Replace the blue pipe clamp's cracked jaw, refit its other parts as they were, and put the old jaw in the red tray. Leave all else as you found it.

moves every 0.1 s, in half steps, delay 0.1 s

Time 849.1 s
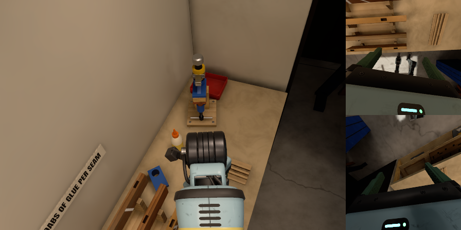C552 R611662364499600500433500426110e688616356 L500662309499600500567501574110e505630236

hold
B504499501
B514498504
B528496508
B541495511
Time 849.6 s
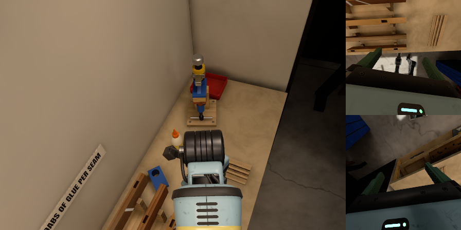C552 R606662368499600501434500425110e683616362 L496661312499600500566501575110e501630239

B551493514
B557492516
B559492516
B557493515
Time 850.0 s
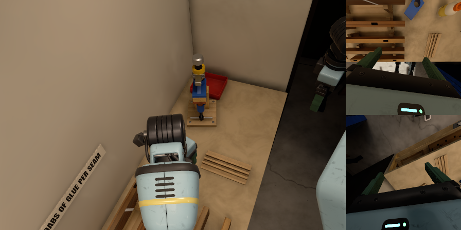C552 R587662383499600500437500423110e667616377 L479662323499600500563501578110e490630248

B551494514
B542495512
B531496509
B518497505
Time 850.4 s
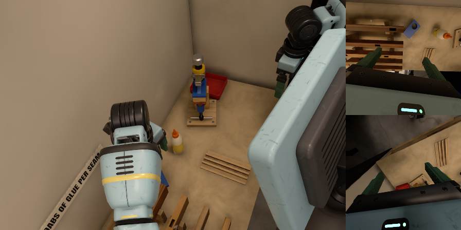C552 R566662398500600500440500420110e645616396 L461662333499600499560501580110e474630259

hold
hold
hold
hold
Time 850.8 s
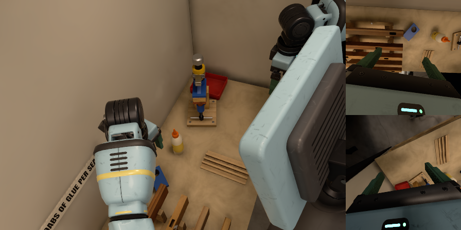C552 R564662399499600500440500420110e641616399 L459662334499600500559501581110e471630262

hold
hold
hold
hold
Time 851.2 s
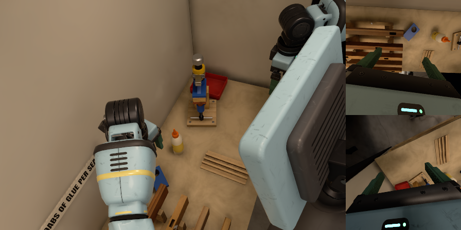C552 R564662399499600500440500420110e641616399 L459662334499600500559501581110e471630262

R500496500 L500494500e496506501
R500486500e502484496 L500484500e491510504
R502472499e502472493 L500474500e490506507
R502462499e502462493 L502462499e493498510
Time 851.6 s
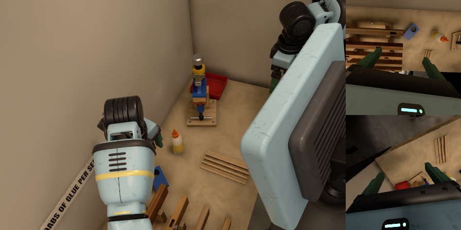C552 R564659399499600500440500420110e642613399 L459658334499600500559501581110e470631263

R500454500e501456492 L502454499501500502500e497488512
R500450500e500456490 L500450500e501484512
R500458500501500502500e502460493 L499458498e503482510
R500464500e502462496 L499464498e503478508
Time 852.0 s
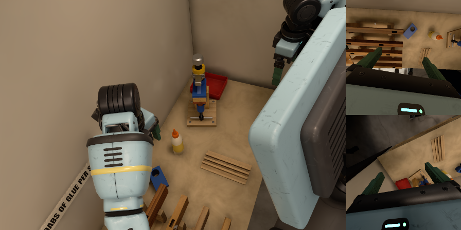C552 R564649399499600500440500420110e642606397 L459649334498600500559501581110e469628265

R500462500e499460496 L500462500e505472506
R500460500e499458496 L500460500e508466507
R502458499e501458494 L500458500e508462504
R500460500e499458496 L500462500e507460502
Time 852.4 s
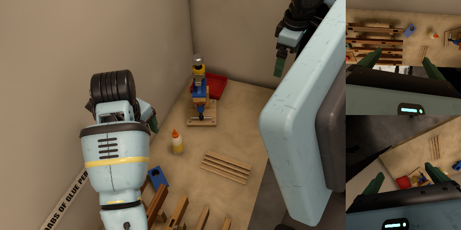C552 R564639399498600501440500420110e642594395 L459639334498600500559501581110e471620266

R500462500e499458496 L500460500e508460501
R500460500e501458494 L500458500e508458501
R500458500e501458494 L500458500e508458501
R500460500e499458496 L500462500e508460501
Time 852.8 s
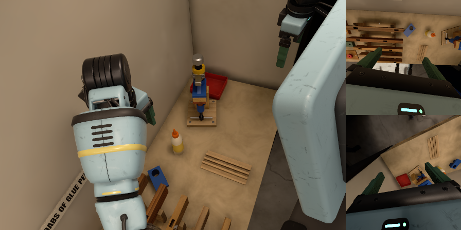C552 R564631399498600501440500420110e642587395 L460631334498600500559501581110e472613266

R500462500e501458494 L500462500e508462501
R500462500e501458494 L501462502e508464501
R500464500e502456496 L500464500e508462501
R500462500e499454496 L500464500e510460500
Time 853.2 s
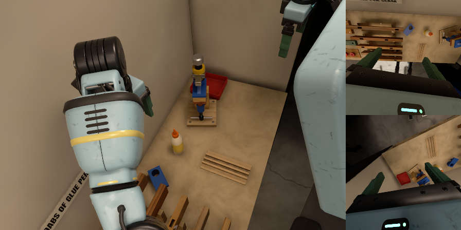C552 R564623399498600501440500420110e642578393 L460622334498600500559501580110e474604267

R500466500e499454496 L498468501e511462502
R498476501499500498500e499456498 L498480501e508468501
Re496474501 L498492501499500498500
R497502502 L497504502
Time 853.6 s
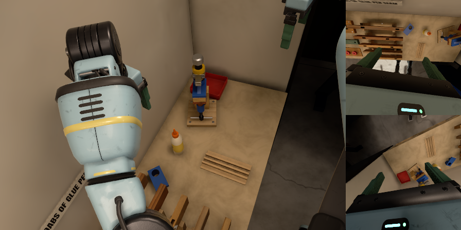C552 R564616399499600500440500420110e642568393 L459616334499600500559501581110e476596267

hold
hold
hold
hold
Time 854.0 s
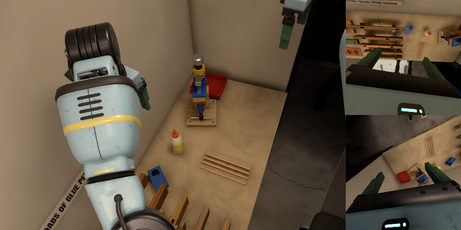C552 R564617400499600500440500420110e641567393 L459617334499600499559501580110e476596267

E496506
E481527
E459557
E442581
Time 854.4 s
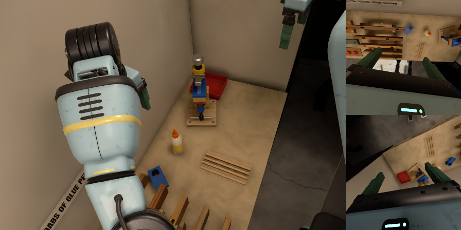C552 R564617399499600500440500420110e641567393 L459617334499600500559501580110e476596267

E437587
E450570
hold
hold
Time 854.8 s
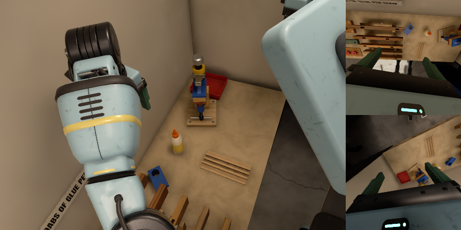C552 R564617399499600500440500420110e641567393 L459617334499600500559501580110e476596267

hold
hold
hold
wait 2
R494512491497494518500 L508520510506502512500e492496480
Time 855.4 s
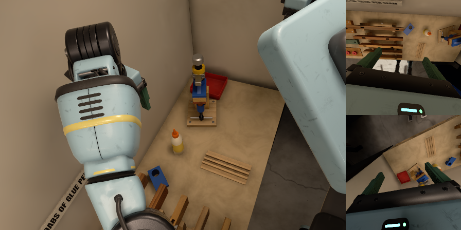C552 R564617399499600500440500420110e642567393 L459617334499600500559501581110e476596267

R490526483494486537493 L515544520514506525500e483498459
R487536476492480553500 L523564526520506531500e478510455
R484540471492476563492e588618542 L524576532522502535500
R481538472490476559500e574620535 L519578528521498529500
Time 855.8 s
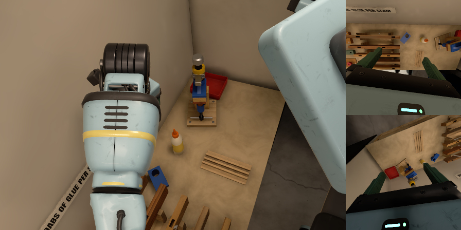C552 R561623395469595494453479414097e653578398 L462628339480597511561504579110e473596260

R480526476488480548500e553602522 L516558523518494520500
R483526479488484541500e538606519 L512556518515492513500
R485524480490484539491e526628523 L510552517515490513500
R484522481489484536500 L508548516512490511500
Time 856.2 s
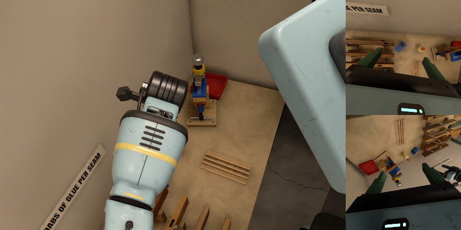C552 R557630390436574479481458411087e667611406 L466643344463590523556502583110e470603257

R483520486488486531500 L507542515509488509500
R482520487489490526500 L505542511508486506500
R482518487489490526500e481614492 L503538510507488505500
R485518487489490526500e495586482 L504540508507488505500
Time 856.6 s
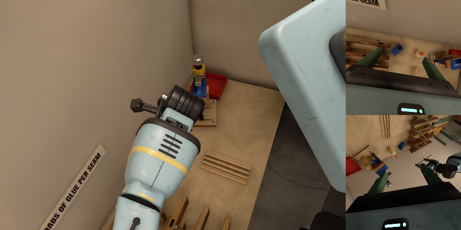C552 R554634387426558468497449414087e662638409 L467652347457587524549500587110e470607259

R485518490487490525486e501568478 L506538509508486506500
R463526496478492521500e495536489 L505560511508476503500
R435534506469496517500e470536501 L500578514509462501500
R422536514468502504490e443546511 L498594513507456500500
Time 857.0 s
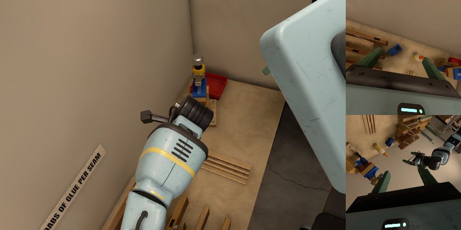C552 R547640386419539456513438422073e661652405 L468663349450584522534496594110e470612263

R425522523474514484500e423530522 L498584510504454501500
R431512532480522469500e418504530 L497576505501454498500
R435506537483528461500e415486533 L498572503500456497500
R440502541488532455500e411472533 L496572502495452497500
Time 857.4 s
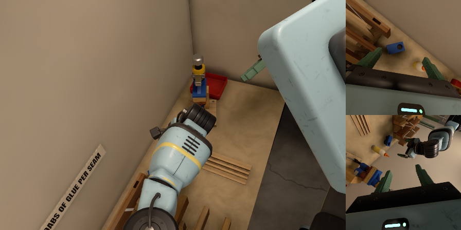C552 R530645392420544459490424436063e641658412 L467684351445584503496493600110e475625276

R445498544490536451500e403464530 L492572501492450497500
R445496547491540450500 L491572499491452496500
R444496549493544444500 L491566496493464495500
R443488553495548438500 L486554495497478498500
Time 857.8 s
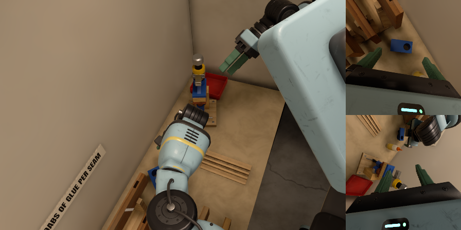C552 R519645401431567474451430449063e624652416 L465697351450585482464499593110e481633286

R447484551498550437500 L484546491498490499500
R452484547499548438500 L486540492
R461484541500544444500e394406474 L487526494
R469486534503538453500e422402472 L494512498
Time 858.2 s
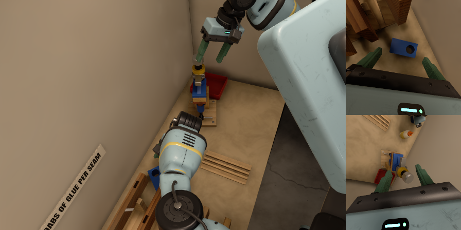C552 R508642412463593491410462477063e595636415 L462707350452585477457500590110e485640288

R474486530504534459500e430408463
R476488527502530462500e431416452 L503500500500500500500
R478488524501526467500e428426442 L500498500
R485490518502520477500e441448449
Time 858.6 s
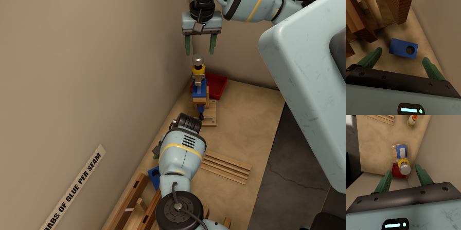C552 R502638420496600499400496503063e573611403 L461708350452585477457500590110e485641288

R491496509502508490500e473478472
hold
hold
R500502500
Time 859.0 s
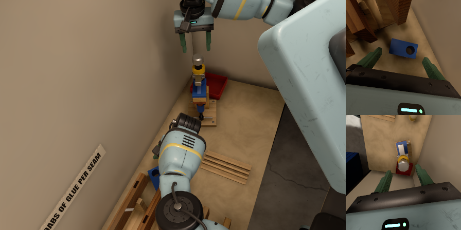C552 R501638421501600500400501507063e570608399 L461707350452585477457500590110e485641288

hold
hold
hold
hold
Re507490500
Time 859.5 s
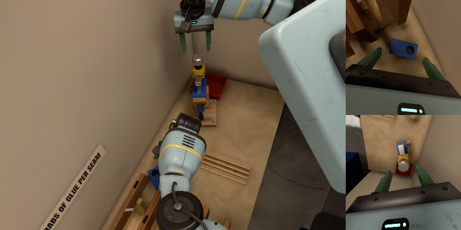C552 R501638421500600500400500507063e570608400 L461708350452585477457500590110e485641288

Re507480500
Re508476499
R500502500e504478498
Re505476496
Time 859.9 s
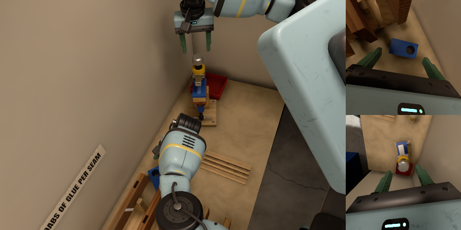C552 R501638421500600500400500507063e571605400 L461708350452585477457500591110e484641288

Re508476496
R501502498e505476493 Le500504500
Re503476492 Le500506500
Re502474490 Le499492502
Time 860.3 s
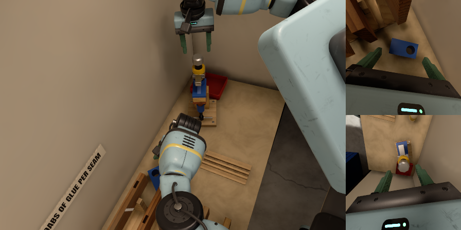C552 R501638421500600500400500507063e572600399 L461708350452585477457500590110e485641288

Re501476491
Re500476490
R500500500498500499500e499478484
Re495490489
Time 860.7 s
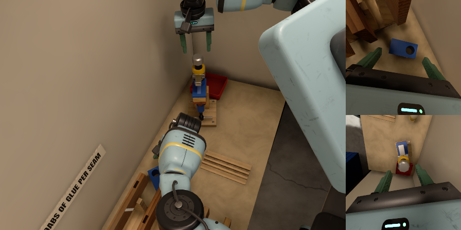C552 R501638421500600500400500507063e573594396 L461707350452585477457500590110e485640288

hold
R502498501
R502500501
hold
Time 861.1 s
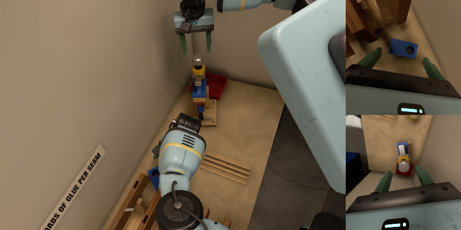C552 R501638421500600500400500507063e572593395 L461707350452585477457500591110e484640288

hold
R500502500500516500500 L491512496
R502504501502536501495 L478528489500502500500
R500508503502560501500 L472538485
R499510504503580500497e498496496 L473540486500502500500
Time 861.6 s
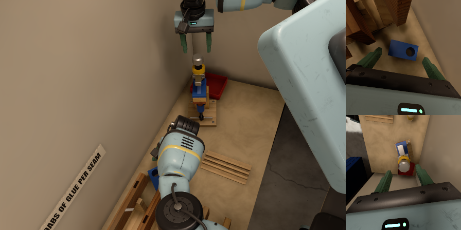C552 R501639421500600500403500526058e573593396 L458712348452585478458500591110e484643286

R499510504501588498500e499494492 L475540490
R500508503502590501500 L480538491500500500463
R502514504502574501500 L487524494
R502520504500552500500 L497512498
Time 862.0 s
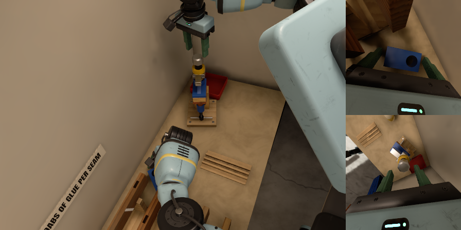C552 R501641422500600500439500579056e573592395 L453720346452585478458500591095e485647286

R502520501500530500500
R500526500500516500497
R500530500500506500497
R500532500
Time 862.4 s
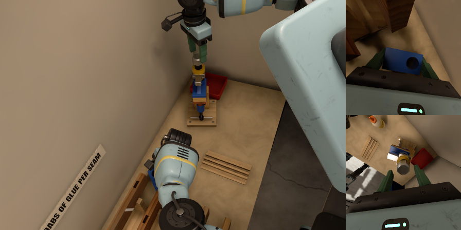C552 R501645422500600500456500590054e573593396 L453720346452585478458500591085e485647286

R500522500 L515492506
R500510500500500500473 L538482515
L561472518500496500500
R500500500500498500500 L575468516500492500500
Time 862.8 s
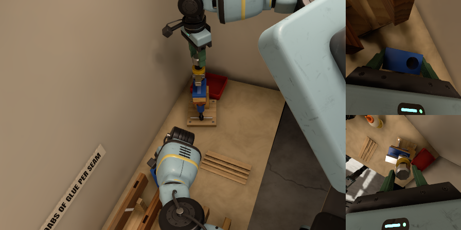C552 R501650422500600500457500590037e574595398 L458718348452585478458500591085e486646287

R500498500500464500500 L581472503500482500500
R500498500500416500500 L585480491500470500500e512498518
R500498500499388502500e504506505 L585488479500462500500e513504516
R500498500497382500500 L584492471498456499500e514512512
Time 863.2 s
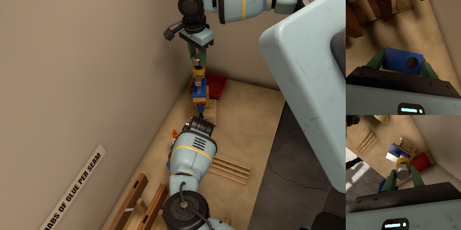C552 R501650422501600501432500573037e574596398 L474714348455585472446500584085e488646290

R500498500498382499500 L567498474498462499500e513516506
R500498500498382499500 L545508481498474499500e509516504
R500498500498382499500 L524516490500484500500
R501498498498382499500 L511522495
